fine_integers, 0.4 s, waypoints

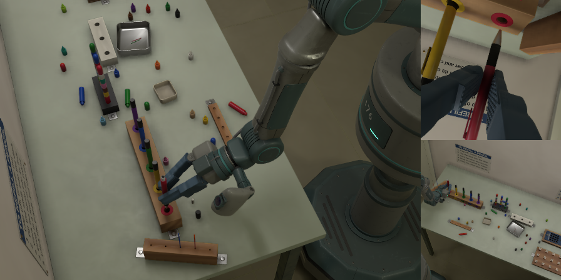R 722 119 129, 89 9 -44, -10 99 0, 12. Base. Camera 755 701 1217, -13 -54 -83, -97 24 -1
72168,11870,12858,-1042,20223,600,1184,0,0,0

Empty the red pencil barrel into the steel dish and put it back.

72209,11718,12802,-999,20221,612,0,7,-8,-1
